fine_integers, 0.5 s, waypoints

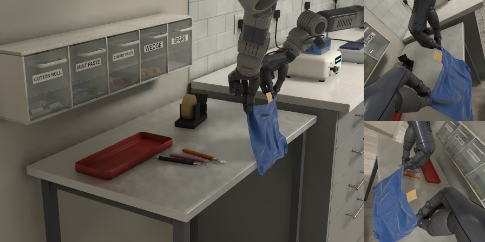R 350 -42 1001, 5 6 -100, 71 70 8, 0, tips 15 40 125, 24 48 125, 7 49 126, -10 43 56, -22 41 51. L 361 116 1002, 3 -5 -100, -51 86 -6, 0, tips 15 -41 126, 25 -49 126, 9 -50 127, -10 -43 56, -22 -42 51. Base. Camera -152 1496 1443, 44 -84 -31, -89 -46 -1
34968,-4243,100125,11937,28759,1131,0,1455,4050,12488,2414,4799,12493,667,4856,12611,-974,4271,5573,-2183,4136,5086,36091,11611,100196,-8202,30134,-821,0,1548,-4051,12590,2522,-4949,12551,854,-5045,12717,-1048,-4260,5568,-2207,-4182,5083,0,0,0

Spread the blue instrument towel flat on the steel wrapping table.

40226,-4585,97414,12745,28291,1203,0,1652,5548,11946,2180,4190,12232,552,4097,12202,-1068,4235,5586,-2115,4053,5165,41379,11472,97566,-8796,29991,-822,0,1602,-5815,12002,2190,-4129,12273,587,-4070,12219,-1025,-4235,5599,-2134,-4099,5146,-17,20,0
